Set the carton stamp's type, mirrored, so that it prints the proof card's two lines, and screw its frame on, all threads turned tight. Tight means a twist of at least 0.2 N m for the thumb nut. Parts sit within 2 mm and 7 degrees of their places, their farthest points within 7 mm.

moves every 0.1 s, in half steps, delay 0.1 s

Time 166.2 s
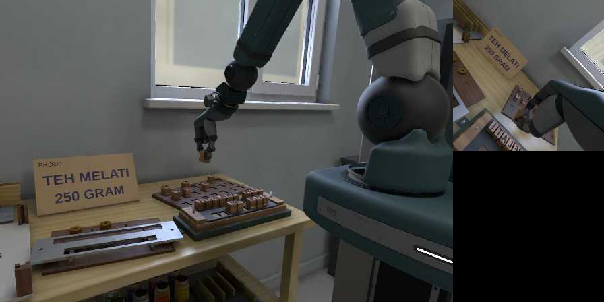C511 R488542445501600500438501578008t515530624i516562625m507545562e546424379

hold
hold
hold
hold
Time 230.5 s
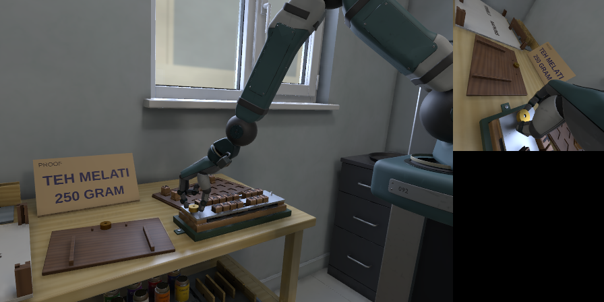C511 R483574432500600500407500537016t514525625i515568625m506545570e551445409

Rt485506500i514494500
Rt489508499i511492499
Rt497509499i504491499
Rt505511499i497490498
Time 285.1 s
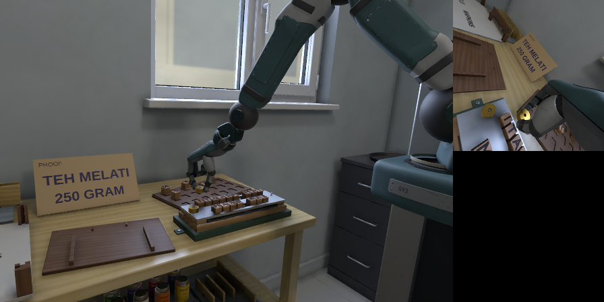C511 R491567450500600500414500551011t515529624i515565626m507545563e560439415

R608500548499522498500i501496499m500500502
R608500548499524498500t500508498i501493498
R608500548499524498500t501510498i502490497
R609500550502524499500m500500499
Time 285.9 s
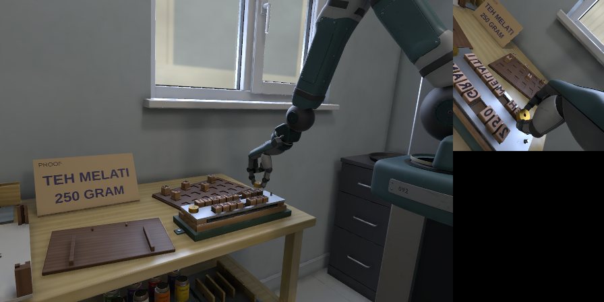C511 R534567467500600500436500577011t515529624i516565625m507544563e578433422

R537500519t501509498m500501499
R514500509i501492498
Rt501508498i500492498
hold
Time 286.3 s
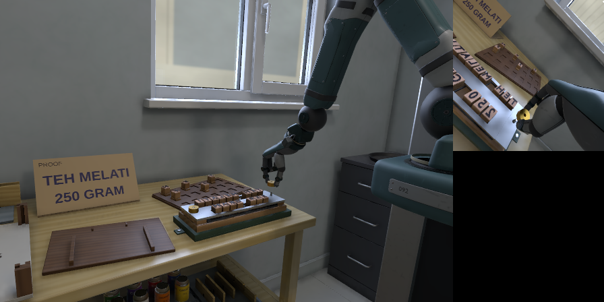C511 R540567470500600499440501580011t515529624i516565625m507545562e580432423

hold
Rt500507498i501493498
R500500500500500500500m500500501
Ri501494499
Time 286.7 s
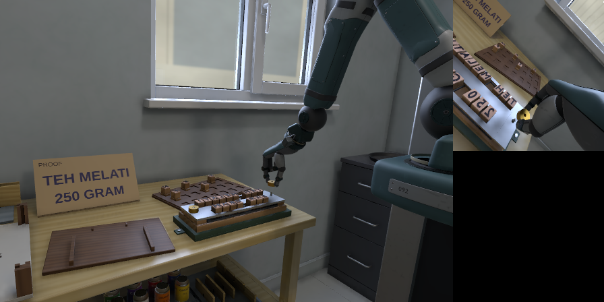C511 R540567470500600499440501580012t516529624i515565625m507545562e580432423

Rt500508498i501492498
Rt501510498i502490498
Rt501509498
Ri502491498
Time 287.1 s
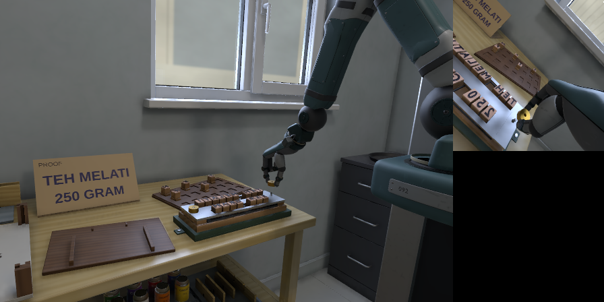C511 R540567470500600499440501580011t515529624i515565625m507545563e580432423

R502512499t501507498i501492498
R501524497t500506498i500493498
R501528497i500494498
R499524498t500506499m500499501
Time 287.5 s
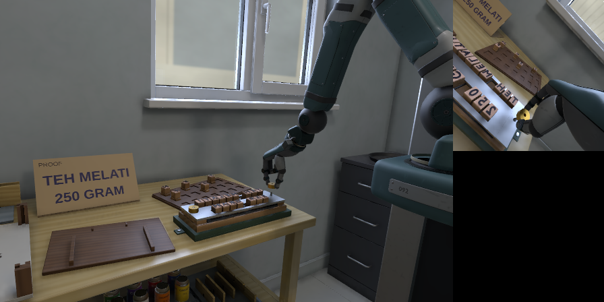C511 R540570470500600499440501580012t516528624i515565625m507545563e578435426

R500516500t501508498i501493498
R502512499t501510498i502490498
R500508500m500500499
R500506500
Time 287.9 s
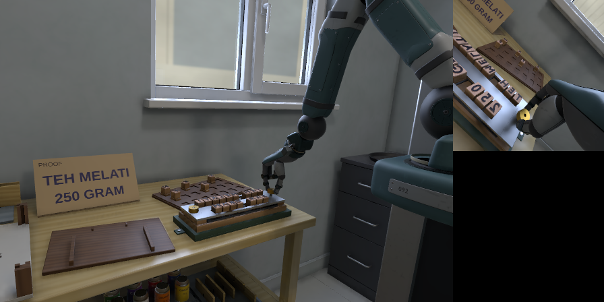C511 R541573470500600499440501580011t516529624i515565625m507544564e577436428

hold
Rt500509498i500492498
Rt500507498i500494498
Ri500495498
Rt501511497i502489497
Rt500501500i500499500m500500502
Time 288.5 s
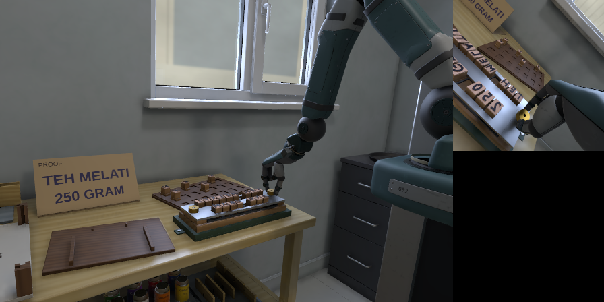C511 R540574470500600499440501580011t516528624i516565625m507545563e576437428

Rt500495500i500505500m500500503
Rt496496500i503504500
Rt490499500i509501500m500500503
Rt486504500i514496500
Rt486507500i514493500
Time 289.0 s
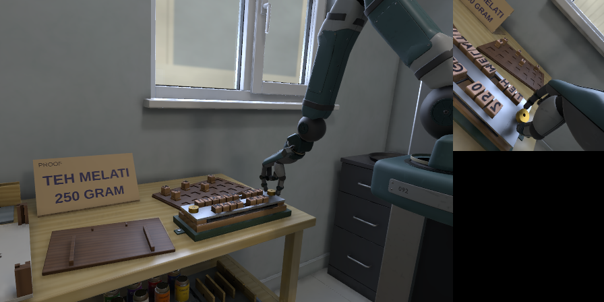C511 R541574470500600499440501580016t510525624i522568625m507544567e576437428

Rt493508500i507493500m500500501
Rt501510500i499491499m500500501
Rt508512499i494488497
Rt509511499i493488497m500500501
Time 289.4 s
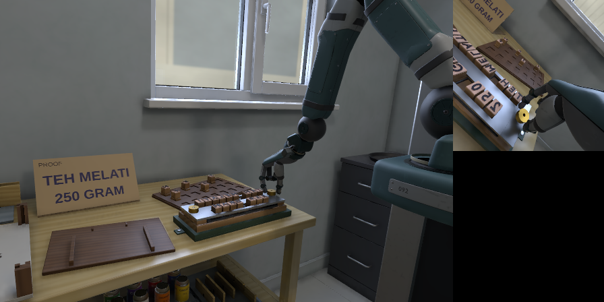C511 R540574470500600499440501580002t502535625i530559625m507544568e576437428

Rt510506499i495491497
Ri494492497m500500501
Rt511506499i494492497
Rt512506498i493492496
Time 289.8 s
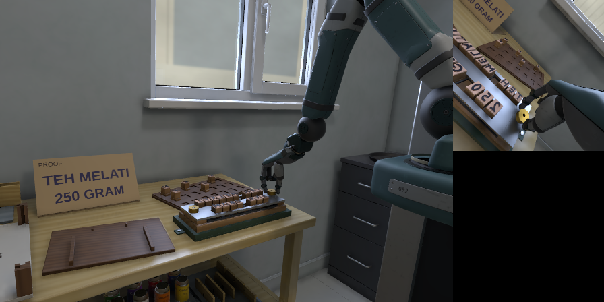C511 R540574470500600500440501580004t503534624i528560626m507544569e576437428

Rt513508497i493491496
Rt513509497i493491496
Rt512510497i494490497
Rt511511497m500500501
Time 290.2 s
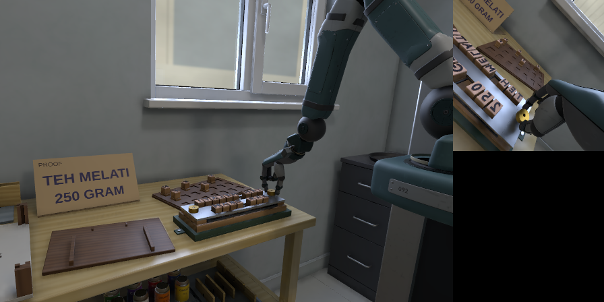C511 R540574470500600499440501580010t512529625i518564626m507544569e576437428

hold
Rt504498500i499502500
Rt503495500i499505500
Rt501495500
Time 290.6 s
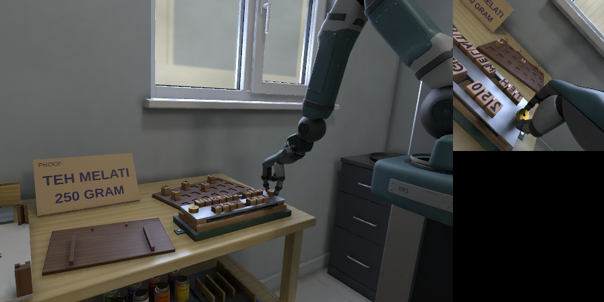C511 R541574470500600499440501580014t517526625i515567626m507544570e576437428

Rt493498500i506502500
R500500500t486502500i513498500
Rt483507500i515494500
Rt488508499i511492499
